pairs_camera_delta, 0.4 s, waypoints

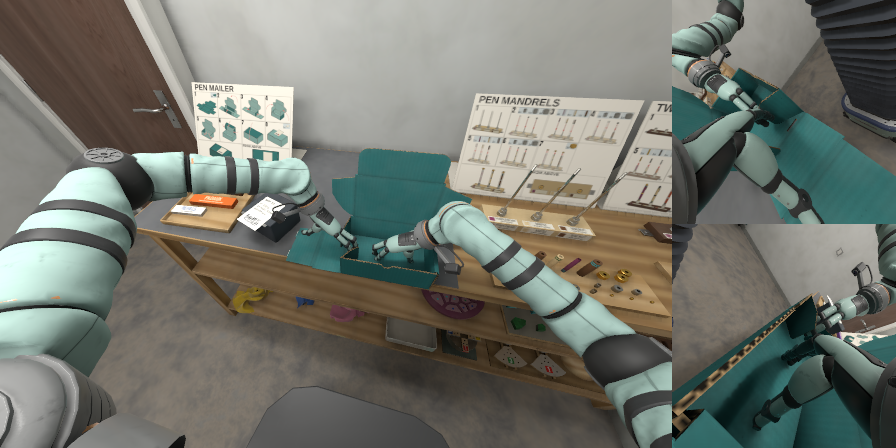R 149 91 590, 2 54 84, -99 -13 10, 76, tips 10 -8 104, 17 80 107, 3 81 106. L -23 54 601, -8 64 76, -92 -34 19, 81, tips 13 31 89, 18 -109 90, 3 -111 91. Base. Camera 1355, -3 -67 -74

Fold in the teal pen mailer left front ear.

R: position x=+2 y=+8 z=+10 rotation rx=-0.2 ry=-1.0 rz=+0.4 grip=-14 thumb thumb_x=+2 thumb_y=+12 thumb_z=+3 index index_x=+0 index_y=-2 index_z=+0 middle middle_x=+0 middle_y=+0 middle_z=+0 | L: position x=+24 y=+10 z=-8 rotation rx=+0.5 ry=+5.3 rz=+5.7 thumb thumb_x=+0 thumb_y=+0 thumb_z=+0 index index_x=+0 index_y=+0 index_z=+0 middle middle_x=+0 middle_y=+1 middle_z=+0 | base forward=+0 left=+0 turn_left=+0.0
